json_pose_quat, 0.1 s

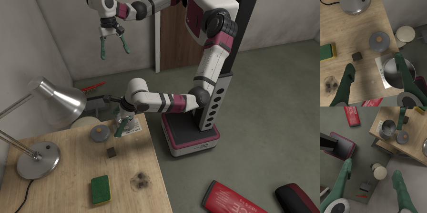R 510 85 1136, -1 29 -96, 98 20 5, 100. L 567 357 989, 51 -2 -86, -2 -100 1, 100. Camera 523 857 1690, -18 -60 -78, -96 27 1
{"right": {"position": [0.510, 0.085, 1.136], "rotation": [0.095, -0.622, -0.770, -0.109], "gripper": 0.100}, "left": {"position": [0.567, 0.357, 0.989], "rotation": [0.007, 0.965, -0.011, 0.263], "gripper": 0.100}}

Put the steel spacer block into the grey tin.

{"right": {"position": [0.509, 0.086, 1.136]}, "left": {"position": [0.580, 0.393, 0.963], "rotation": [-0.008, 0.967, 0.035, 0.253]}}
